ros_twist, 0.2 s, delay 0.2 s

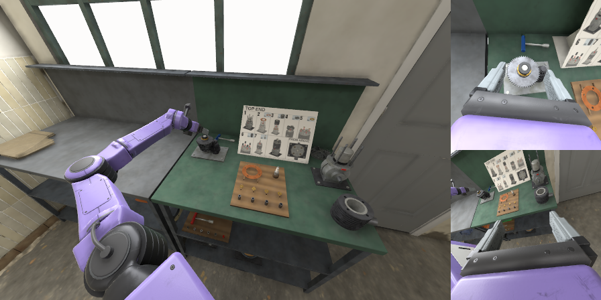R 315 -277 397, 66 56 -50, 53 -82 -21, 94. L 551 661 185, 73 21 -65, 27 -96 0, 80. Head 43 38. Camera 114 59 608, 58 54 -61, 68 -73 0

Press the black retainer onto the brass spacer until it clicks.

right_twist: {linear: {x: 0.000, y: 0.000, z: 0.000}, angular: {x: 0.00, y: 0.00, z: 0.00}}
right_gripper: {position: 0.094}
left_twist: {linear: {x: -0.086, y: -0.023, z: 0.063}, angular: {x: -0.02, y: 0.02, z: 0.01}}
left_gripper: {position: 0.088}
head: {pan: 0.00, tilt: 0.00}
